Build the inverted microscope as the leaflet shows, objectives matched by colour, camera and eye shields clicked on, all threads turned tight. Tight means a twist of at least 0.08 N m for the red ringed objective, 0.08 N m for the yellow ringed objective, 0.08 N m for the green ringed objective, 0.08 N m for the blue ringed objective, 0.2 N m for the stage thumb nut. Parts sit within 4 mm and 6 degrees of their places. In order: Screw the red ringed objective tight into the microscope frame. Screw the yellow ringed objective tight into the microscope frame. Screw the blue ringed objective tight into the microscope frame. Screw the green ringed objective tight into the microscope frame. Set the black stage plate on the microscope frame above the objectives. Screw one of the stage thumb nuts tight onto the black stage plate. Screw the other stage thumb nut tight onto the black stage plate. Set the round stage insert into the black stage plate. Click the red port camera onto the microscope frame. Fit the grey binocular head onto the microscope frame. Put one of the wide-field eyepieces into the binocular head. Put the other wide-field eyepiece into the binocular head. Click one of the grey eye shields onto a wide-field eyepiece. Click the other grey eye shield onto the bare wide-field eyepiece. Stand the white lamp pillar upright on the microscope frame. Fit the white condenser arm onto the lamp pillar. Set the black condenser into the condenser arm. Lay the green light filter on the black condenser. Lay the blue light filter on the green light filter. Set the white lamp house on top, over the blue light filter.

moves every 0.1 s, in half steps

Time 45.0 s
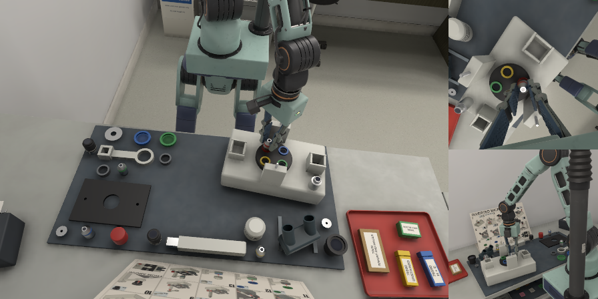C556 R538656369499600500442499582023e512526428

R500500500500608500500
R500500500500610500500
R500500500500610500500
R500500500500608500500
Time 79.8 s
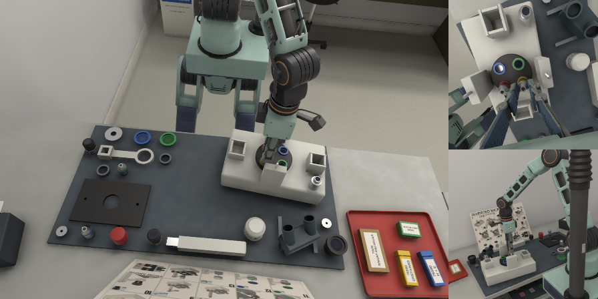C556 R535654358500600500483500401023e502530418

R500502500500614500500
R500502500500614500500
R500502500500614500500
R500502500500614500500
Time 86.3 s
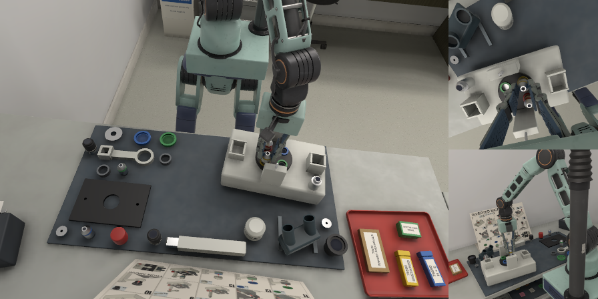C556 R535654357499600501406499534023e511529422

R500502500500614500500
R500502500500616500500
R500502500500614500500
R500502500500614500500
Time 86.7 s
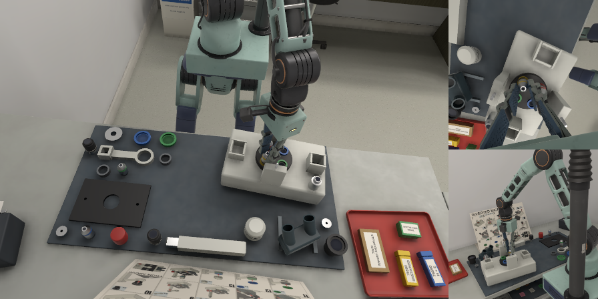C556 R535654357500600501465499594023e516529423

R500502500500614500500
R500502500500606500500
R500502500500564500500
R500502500500522500500
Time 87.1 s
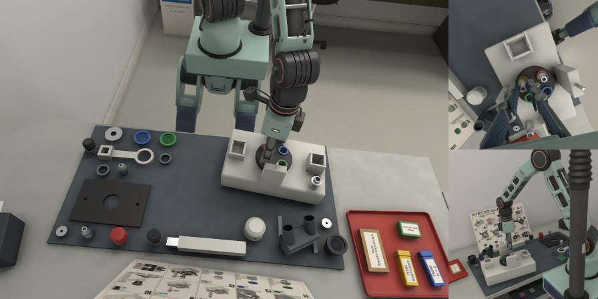C556 R535654357500600501533499594023e519529424

hold
hold
R500500500500498500510
R500500500500498500508
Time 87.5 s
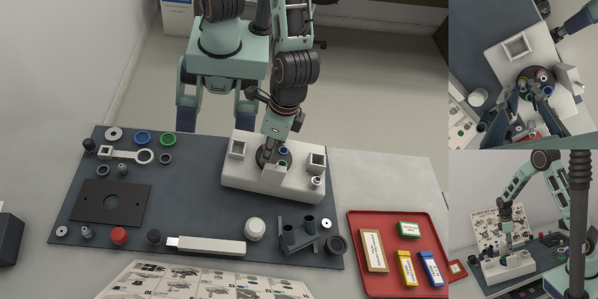C556 R535654357500600501537499593023e519529424

hold
R500500500
R500500500500492500500
R500500500500452500500
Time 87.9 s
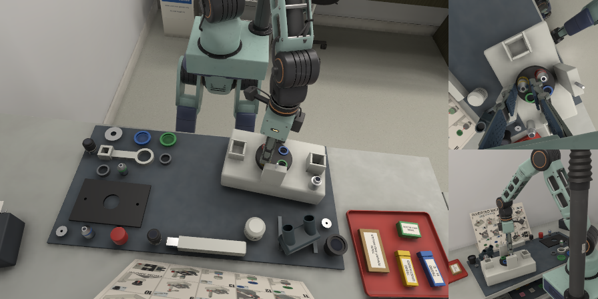C556 R535654357500600501534499594031e519529424

R500500500500410500500
R500498500500390500500
R500498500500388500500
R500500500500384500500
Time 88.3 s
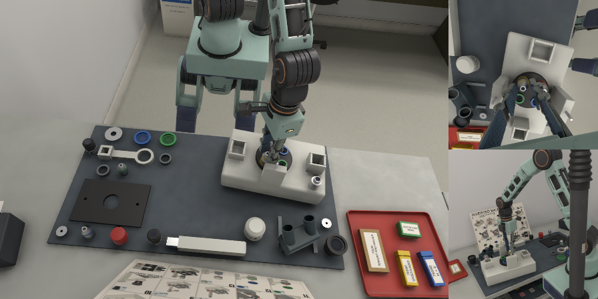C556 R535654358499600501471499596031e515529423

R500500500500384500500
R500500500500384500500
R500500500500386500500
R500500500500386500500
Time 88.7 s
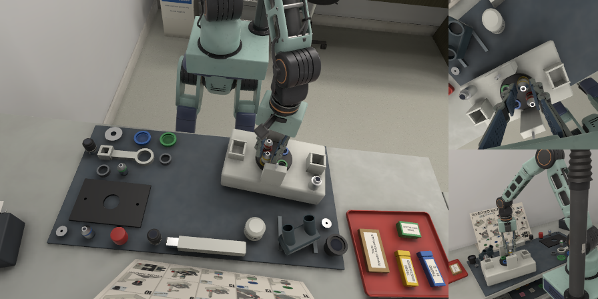C556 R535654357499600501408499538031e511529422

R500500500500386500500e473502490
R500502500500388500500
R498502500500388500500
R500500500502386500500
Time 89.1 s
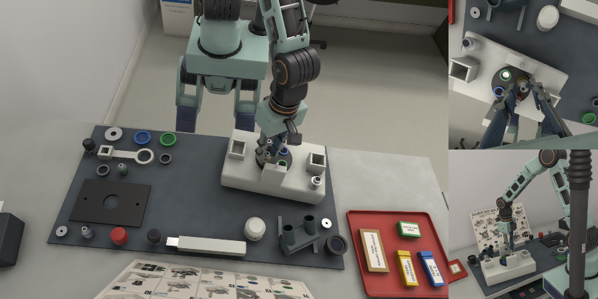C556 R535654357500600500411500454031e506529420

R500498500500386500500
R500500500500384500500
R500500500500386500500
R500500500500388500500
